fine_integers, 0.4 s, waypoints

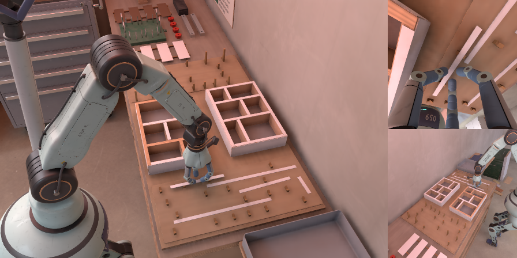R 398 53 49, 0 -9 -100, 1 -100 9, 20, tips 0 -18 147, 15 9 146, -15 9 146. Base. Camera 197 -683 1079, 17 67 -72, 97 -25 0
39760,5312,4854,30525,123,-6,1963,0,-1822,14655,1485,909,14638,-1549,880,14637,0,0,0

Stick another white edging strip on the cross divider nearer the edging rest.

39821,4958,3990,31089,63,160,1119,0,-1405,14559,1039,642,14465,-1037,603,14500,5,11,0
